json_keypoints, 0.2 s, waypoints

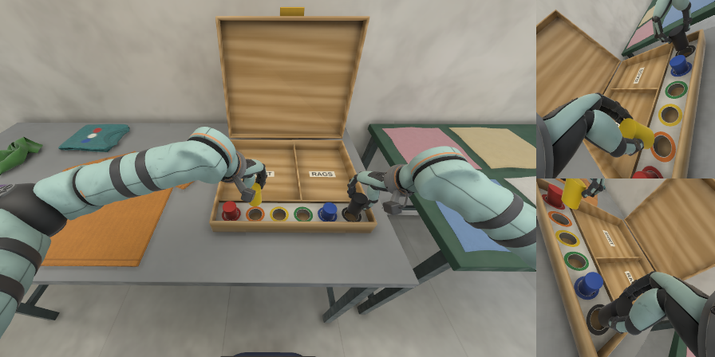R 499 -233 95, 0 0 -100, 91 42 0, 31, tips 13 16 104, 17 59 106, 4 60 105. L 508 32 125, 1 -2 -100, -85 53 -2, 30, tips 13 -15 104, 19 -57 105, 4 -58 105. Base. Head 0 35. Camera 184 -1 506, 69 0 -73, 0 -100 0
{"right": {"points": [499.3, -232.9, 215.3, 476.1, -243.1, 95.3, 522.0, -222.1, 95.3], "thumb": [12.7, 16.2, 104.5], "index": [17.2, 58.8, 105.5], "middle": [3.8, 59.9, 104.9]}, "left": {"points": [506.9, 34.2, 244.6, 487.3, 45.4, 124.1, 529.6, 19.1, 125.1], "thumb": [13.3, -15.1, 104.4], "index": [18.7, -56.9, 105.4], "middle": [3.7, -58.1, 105.4]}, "base": [0.0, 0.0, 0.000], "head": [0.001, 0.612]}

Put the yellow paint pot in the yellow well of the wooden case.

{"right": {"points": [499.2, -233.1, 215.5, 482.8, -240.2, 95.5, 515.0, -225.4, 95.5], "thumb": [13.6, 32.2, 101.4], "index": [17.1, 48.4, 102.5], "middle": [4.1, 54.7, 103.2]}, "left": {"points": [502.0, -1.4, 244.3, 489.4, 4.8, 123.8, 519.2, -13.2, 124.8], "thumb": [14.3, -37.0, 99.3], "index": [17.7, -45.1, 102.1], "middle": [4.1, -49.0, 102.3]}, "base": [0.0, -0.1, 0.000], "head": [0.003, 0.612]}
